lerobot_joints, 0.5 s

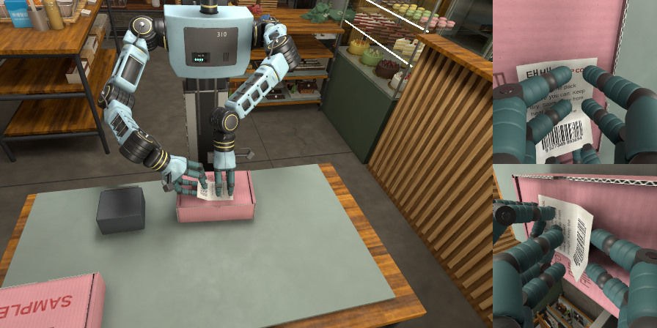R joints 51 26 -39 66 -94 82 -65, 581 -102 117, 3 70 -71, -8 -71 -70, 23, tips 19 -18 131, 19 21 132, -19 18 131, -19 -17 131. L joints 100 -3 -123 60 -82 55 59, 600 -28 102, 34 -4 -94, 94 -8 34, 9, tips 19 14 131, 19 -11 130, -19 -10 130, -19 15 132. Torso joints 719. Base. Camera 1206 -146 776, -71 21 -67, 22 97 7
{"right_j1.pos": 50.9, "right_j2.pos": 26.1, "right_j3.pos": -38.6, "right_j4.pos": 65.8, "right_j5.pos": -93.7, "right_j6.pos": 81.5, "right_j7.pos": -64.9, "right_grip.pos": 20, "right_thumb_x.pos": 18.5, "right_thumb_y.pos": -17.6, "right_thumb_z.pos": 131.3, "right_index_x.pos": 18.6, "right_index_y.pos": 21.4, "right_index_z.pos": 131.9, "right_middle_x.pos": -18.6, "right_middle_y.pos": 18.5, "right_middle_z.pos": 131.1, "right_ring_x.pos": -18.6, "right_ring_y.pos": -17.4, "right_ring_z.pos": 131.3, "left_j1.pos": 99.5, "left_j2.pos": -3.1, "left_j3.pos": -123.1, "left_j4.pos": 60.4, "left_j5.pos": -81.6, "left_j6.pos": 54.8, "left_j7.pos": 59.0, "left_grip.pos": 8, "left_thumb_x.pos": 18.8, "left_thumb_y.pos": 14.5, "left_thumb_z.pos": 131.2, "left_index_x.pos": 18.6, "left_index_y.pos": -10.6, "left_index_z.pos": 129.7, "left_middle_x.pos": -18.6, "left_middle_y.pos": -10.4, "left_middle_z.pos": 129.8, "left_ring_x.pos": -18.6, "left_ring_y.pos": 14.6, "left_ring_z.pos": 131.6, "t1.pos": 719.4, "forward.pos": 0.0, "left.pos": 0.0, "turn_left.pos": 0.0}

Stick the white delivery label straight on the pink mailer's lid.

{"right_j1.pos": 50.1, "right_j2.pos": 29.6, "right_j3.pos": -35.0, "right_j4.pos": 66.4, "right_j5.pos": -93.5, "right_j6.pos": 84.9, "right_j7.pos": -66.8, "right_grip.pos": 18, "right_thumb_x.pos": 18.5, "right_thumb_y.pos": -17.4, "right_thumb_z.pos": 131.2, "right_index_x.pos": 18.6, "right_index_y.pos": 18.4, "right_index_z.pos": 130.5, "right_middle_x.pos": -18.6, "right_middle_y.pos": 17.6, "right_middle_z.pos": 131.1, "right_ring_x.pos": -18.6, "right_ring_y.pos": -18.3, "right_ring_z.pos": 131.0, "left_j1.pos": 97.9, "left_j2.pos": -3.6, "left_j3.pos": -123.8, "left_j4.pos": 58.7, "left_j5.pos": -81.9, "left_j6.pos": 54.2, "left_j7.pos": 58.1, "left_grip.pos": 26, "left_thumb_x.pos": 18.8, "left_thumb_y.pos": 14.7, "left_thumb_z.pos": 131.4, "left_index_x.pos": 18.6, "left_index_y.pos": -31.2, "left_index_z.pos": 135.2, "left_middle_x.pos": -18.6, "left_middle_y.pos": -33.3, "left_middle_z.pos": 135.1, "left_ring_x.pos": -18.6, "left_ring_y.pos": 14.1, "left_ring_z.pos": 131.8, "t1.pos": 718.8, "forward.pos": 0.1, "left.pos": 0.0, "turn_left.pos": -0.1}
